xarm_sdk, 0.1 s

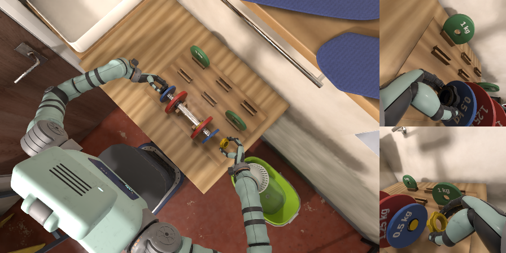R 450 -210 92, -10 81 -58, 99 4 -12, 41, tips 13 15 104, 17 69 105, 3 69 105. L 461 152 84, -8 -100 0, -66 5 75, 41, tips 14 -12 105, 17 -66 106, 3 -65 105. Base. Camera 313 -149 1067, 10 10 -99, 65 -76 -1
right.set_servo_cartesian([450.1, -210.4, 92.0, -168.7, -53.5, 83.4])
right.set_gripper_position(434)
right.move_thumb(12.7, 15.1, 104.5)
right.move_index(17.5, 68.6, 105.3)
right.move_middle(3.0, 69.0, 105.1)
left.set_servo_cartesian([461.0, 152.0, 84.4, 90.0, -41.6, -4.4])
left.set_gripper_position(435)
left.move_thumb(13.8, -11.6, 104.8)
left.move_index(17.4, -65.9, 105.7)
left.move_middle(3.5, -64.9, 105.1)
base.move(0.0, 0.0, 0.0)

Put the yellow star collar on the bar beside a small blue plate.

right.set_servo_cartesian([446.6, -205.3, 93.2, -160.7, -61.2, 73.1])
right.set_gripper_position(272)
right.move_thumb(14.8, 37.6, 99.0)
right.move_index(16.7, 52.8, 102.4)
right.move_middle(3.7, 61.7, 103.8)
left.set_servo_cartesian([460.9, 152.1, 84.6, 90.0, -41.6, -4.4])
left.set_gripper_position(278)
left.move_thumb(15.6, -31.6, 101.5)
left.move_index(16.8, -52.5, 103.4)
left.move_middle(3.6, -56.4, 103.1)
